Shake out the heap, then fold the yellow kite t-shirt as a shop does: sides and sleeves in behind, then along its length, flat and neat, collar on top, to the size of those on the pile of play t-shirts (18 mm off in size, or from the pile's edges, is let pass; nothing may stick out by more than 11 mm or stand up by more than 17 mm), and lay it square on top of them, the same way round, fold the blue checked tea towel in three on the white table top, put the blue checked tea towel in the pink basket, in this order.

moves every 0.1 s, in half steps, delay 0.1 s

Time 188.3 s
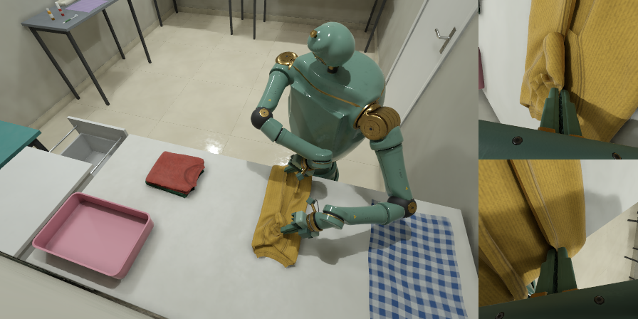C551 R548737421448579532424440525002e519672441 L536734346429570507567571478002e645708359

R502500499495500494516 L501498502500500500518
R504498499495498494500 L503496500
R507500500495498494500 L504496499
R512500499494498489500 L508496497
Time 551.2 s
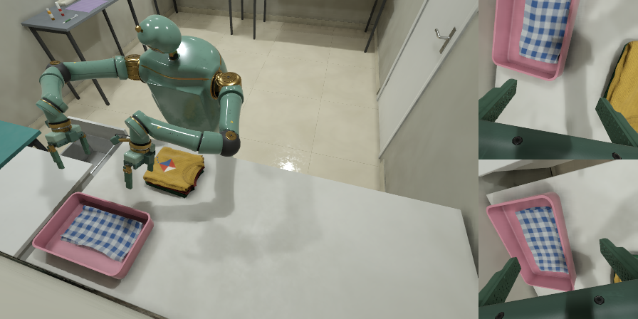C551 R332684400501592461529537588110e303641487 L404683377475592469530537588110e486658395

B486500500
B475500500
B465500500
B457500500
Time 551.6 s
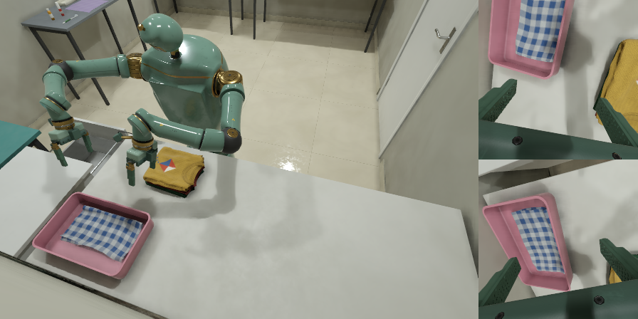C551 R335684407501592461529537588110e307641496 L407683384475592470530537588110e490658404

B449500500
B442500500
B437500500
B435500500
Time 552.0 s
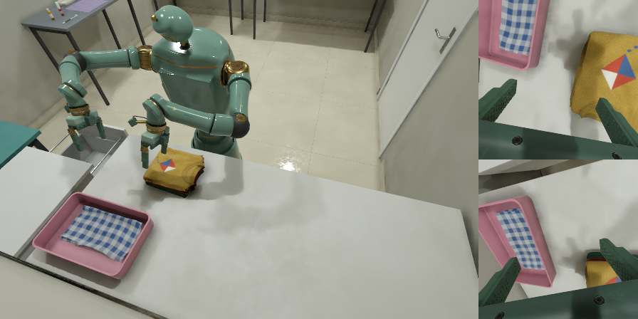C551 R345684432501592461529537588110e316641519 L417683409475592469530537588110e499658427

B433500500
B432500500
B433500500
B437500500
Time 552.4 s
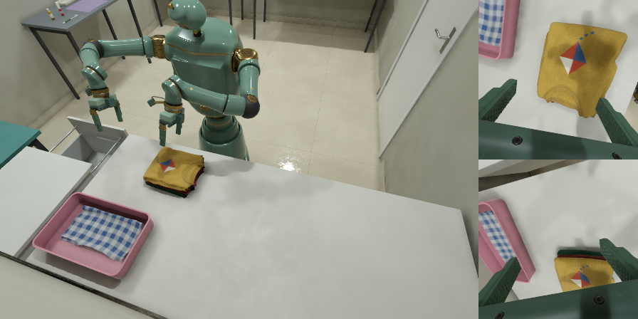C551 R355684455501592461529537588110e327641546 L426683433475592469530537588110e510658454

B443500500
B449500500
B456500500
B465500500
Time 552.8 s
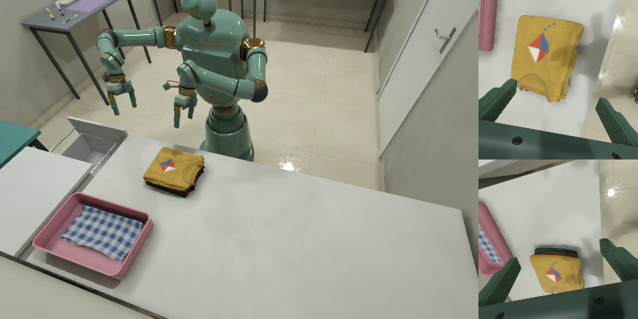C551 R363684478501592461529537588110e335641567 L435683455475592469530537588110e518658475

B475500500
B486500500
hold
hold
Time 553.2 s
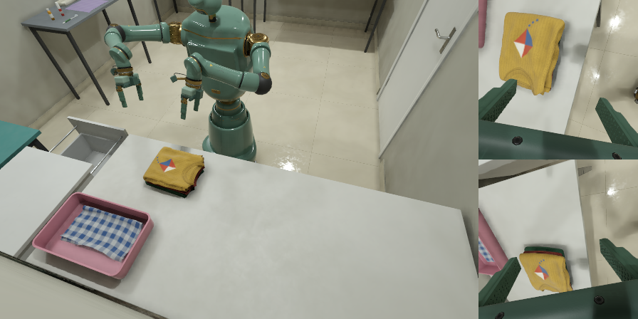C551 R367684486501592461529537588110e338641573 L439683464475592469530537588110e520658481

hold
hold
hold
hold
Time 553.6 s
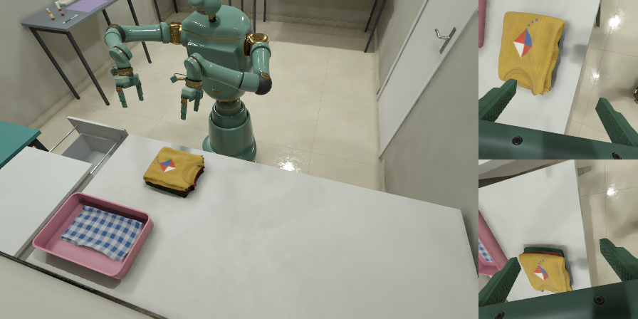C551 R367684486501592461529537588110e338641573 L439683463475592469530537588110e520658481

hold
hold
hold
hold
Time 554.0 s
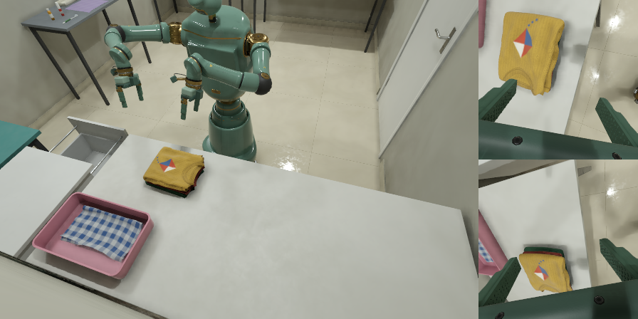C551 R367684486501592461529537588110e338641573 L439683463475592469530537588110e520658481

hold
hold
hold
hold
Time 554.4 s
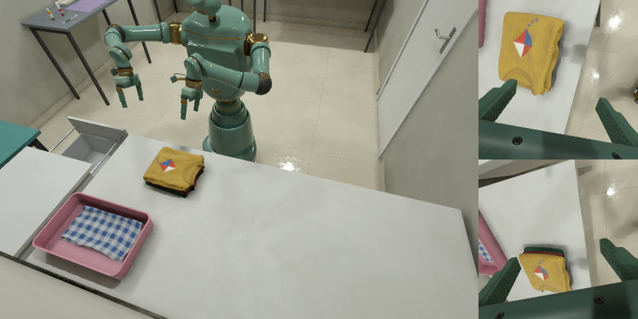C551 R367684486501592461529537588110e338641573 L439683463475592469530537588110e520658481

hold
hold
hold
hold
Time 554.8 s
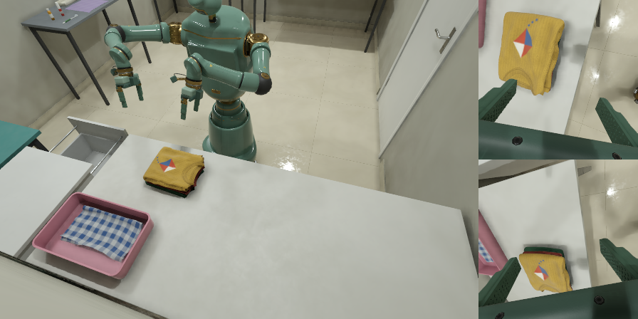C551 R367684486501592461529537588110e338641573 L439683463475592469530537588110e520658481

done
